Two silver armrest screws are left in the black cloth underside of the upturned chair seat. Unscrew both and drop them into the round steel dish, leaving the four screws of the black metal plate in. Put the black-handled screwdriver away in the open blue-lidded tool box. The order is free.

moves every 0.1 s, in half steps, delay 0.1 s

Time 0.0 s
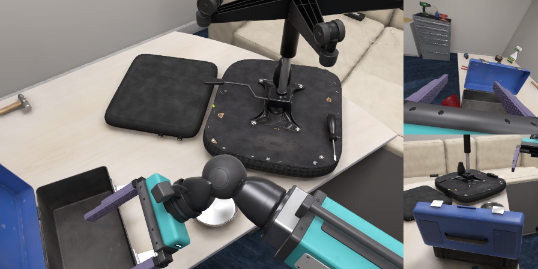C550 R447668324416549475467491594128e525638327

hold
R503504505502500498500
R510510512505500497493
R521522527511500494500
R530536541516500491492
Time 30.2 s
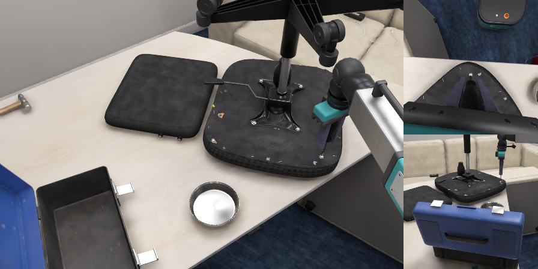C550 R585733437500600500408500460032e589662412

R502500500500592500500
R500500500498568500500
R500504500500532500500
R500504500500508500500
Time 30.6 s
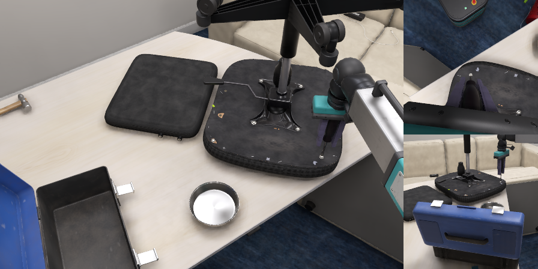C550 R585733437500600500401500514032e589662412

hold
hold
R500504500500462500500
R500504500500424500500
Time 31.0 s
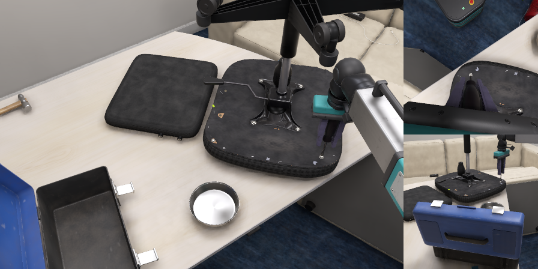C550 R585733437500600500401500513032e589662412

R500504500500408500500
R500504500500406500500
R500504500500406500500
R500504500500406500500
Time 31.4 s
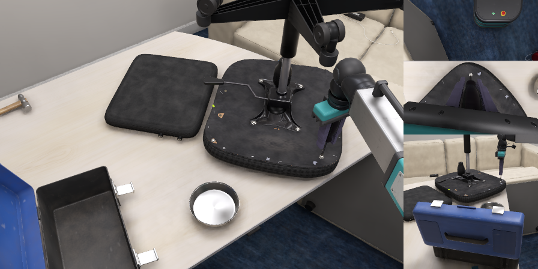C550 R585733437500600500413500451032e590662412

R500504500500406500500
R500504500500406500500
R500504500500404500500
R500504500500404500500
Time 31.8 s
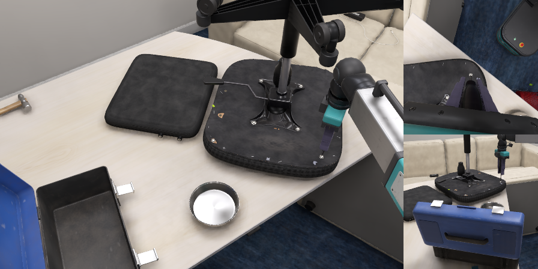C550 R585733437500600500454500411032e590662412

R500504500500406500500
R500504500502406500500
R500504500502406500500
R500504500500406500500
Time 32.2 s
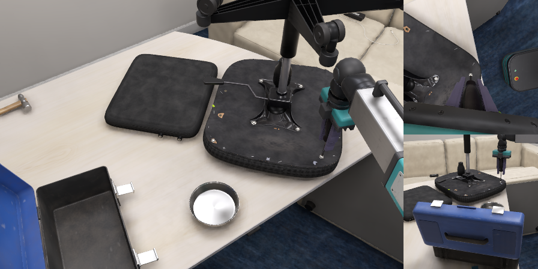C550 R585733437500600500520500402032e590662412

R498504500500406500500
R498504500500406500500
R500504500502404500500
R500504500500404500500
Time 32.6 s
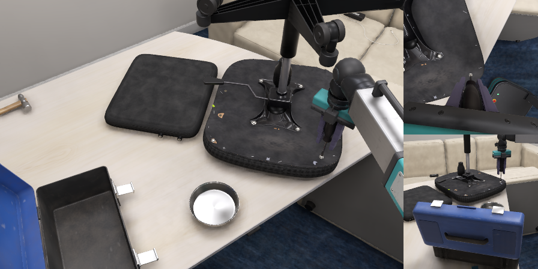C550 R585733436500600500581500442032e589662412

R500504500500408500500
R500502500500436500500
R500498500
R500496500500522500500
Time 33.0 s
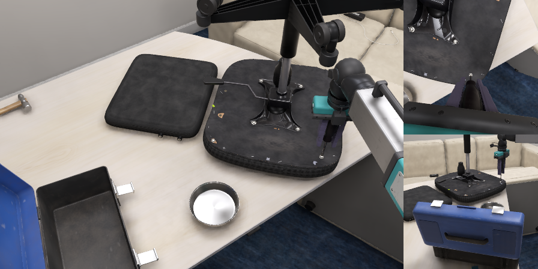C550 R585733436500600500600500491032e589662412

R500496500500564500500
R498498500500586500500
R498500502500590500500
R500500502500590500500
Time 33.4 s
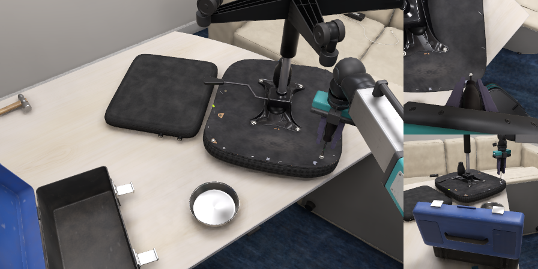C550 R585733436500600500589500455032e589661412

R500500500500590500500
R500500500500590500500
R500500500500590500500
R500500500500590500500
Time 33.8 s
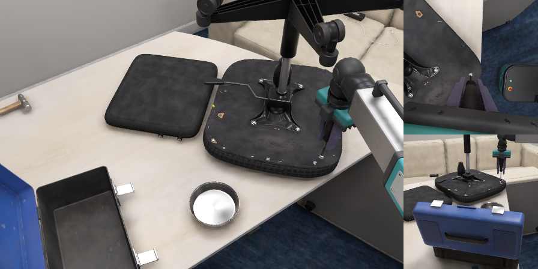C550 R585733437500600500535500406032e589662412

R500500500500590500500
R500500500500592500500
R500498500500592500500
R500498500500590500500
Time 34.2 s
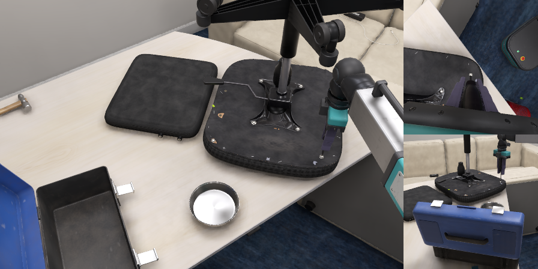C550 R585733437500600500470500405032e589662412

R500500500500590500500
R502500500500590502500
R502500502500590502500
R500500502500592500500
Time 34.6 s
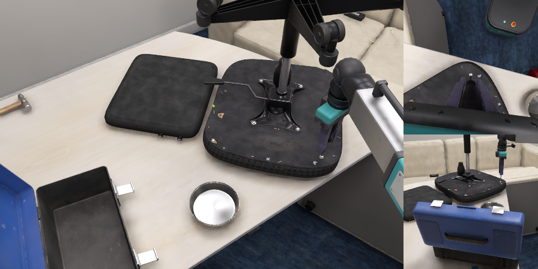C550 R585733437500600500418500443032e589662412

R500500500498592500500
R500500498500590500500
R500500500500568500500
R500504500500532500500
